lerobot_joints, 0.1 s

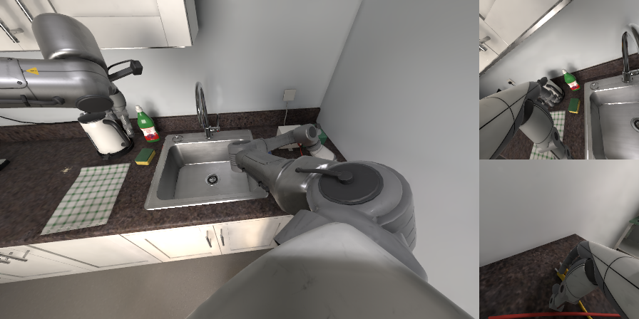R joints 59 16 117 80 -103 -58 111, 265 -750 16, 1 -44 -90, -100 -1 0, 11, tips 17 33 123, 17 73 124, 7 46 80, -11 44 71. L joints 111 37 -90 106 73 -75 97, 655 -55 354, 0 0 -100, -100 0 0, 104, tips 9 10 133, 25 -112 135, 6 -113 135, -11 -113 131. Torso joints 839. Base. Camera 118 -53 628, 53 -44 -73, -64 -77 0
{"right_j1.pos": 58.9, "right_j2.pos": 15.6, "right_j3.pos": 116.8, "right_j4.pos": 80.3, "right_j5.pos": -103.4, "right_j6.pos": -57.6, "right_j7.pos": 111.2, "right_grip.pos": 11, "right_thumb_x.pos": 16.7, "right_thumb_y.pos": 32.6, "right_thumb_z.pos": 122.6, "right_index_x.pos": 17.4, "right_index_y.pos": 73.4, "right_index_z.pos": 123.8, "right_middle_x.pos": 7.1, "right_middle_y.pos": 46.5, "right_middle_z.pos": 79.7, "right_ring_x.pos": -10.7, "right_ring_y.pos": 43.5, "right_ring_z.pos": 71.2, "left_j1.pos": 110.8, "left_j2.pos": 37.0, "left_j3.pos": -90.3, "left_j4.pos": 105.7, "left_j5.pos": 73.3, "left_j6.pos": -74.9, "left_j7.pos": 96.6, "left_grip.pos": 100, "left_thumb_x.pos": 8.8, "left_thumb_y.pos": 9.9, "left_thumb_z.pos": 133.1, "left_index_x.pos": 24.9, "left_index_y.pos": -112.5, "left_index_z.pos": 134.8, "left_middle_x.pos": 6.5, "left_middle_y.pos": -112.5, "left_middle_z.pos": 135.3, "left_ring_x.pos": -11.4, "left_ring_y.pos": -113.3, "left_ring_z.pos": 131.3, "t1.pos": 839.2, "forward.pos": 0.0, "left.pos": 0.0, "turn_left.pos": 0.0}

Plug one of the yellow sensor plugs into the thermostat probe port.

{"right_j1.pos": 58.1, "right_j2.pos": 15.6, "right_j3.pos": 117.0, "right_j4.pos": 79.3, "right_j5.pos": -103.1, "right_j6.pos": -57.5, "right_j7.pos": 112.1, "right_grip.pos": 12, "right_thumb_x.pos": 16.9, "right_thumb_y.pos": 32.4, "right_thumb_z.pos": 122.6, "right_index_x.pos": 16.4, "right_index_y.pos": 74.4, "right_index_z.pos": 124.2, "right_middle_x.pos": 7.1, "right_middle_y.pos": 47.5, "right_middle_z.pos": 80.7, "right_ring_x.pos": -10.7, "right_ring_y.pos": 43.7, "right_ring_z.pos": 71.1, "left_j1.pos": 110.8, "left_j2.pos": 36.9, "left_j3.pos": -90.3, "left_j4.pos": 105.5, "left_j5.pos": 73.3, "left_j6.pos": -74.9, "left_j7.pos": 96.6, "left_grip.pos": 100, "left_thumb_x.pos": 8.8, "left_thumb_y.pos": 9.9, "left_thumb_z.pos": 133.1, "left_index_x.pos": 24.9, "left_index_y.pos": -112.5, "left_index_z.pos": 134.8, "left_middle_x.pos": 6.5, "left_middle_y.pos": -112.5, "left_middle_z.pos": 135.3, "left_ring_x.pos": -11.4, "left_ring_y.pos": -113.3, "left_ring_z.pos": 131.3, "t1.pos": 839.0, "forward.pos": 0.0, "left.pos": 0.1, "turn_left.pos": 0.0}
